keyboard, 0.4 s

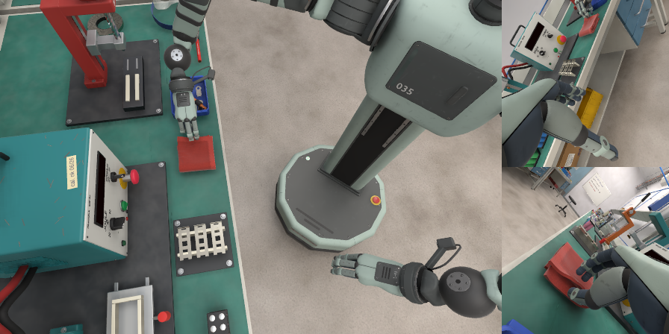R -138 722 429, 6 93 -37, 14 -37 -92, 20, tips 13 24 104, 19 56 105, 5 56 105, -8 34 56. L 248 640 58, -1 100 1, 94 1 -35, 81, tips 13 10 103, 18 -89 104, 3 -89 105, -11 -90 102. Camera 760, 3 91 41, 100 -3 0

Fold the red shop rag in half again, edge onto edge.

R> a3 r11 w17 x1 thumb 0 -4 1 index 0 0 1 middle 0 -1 1
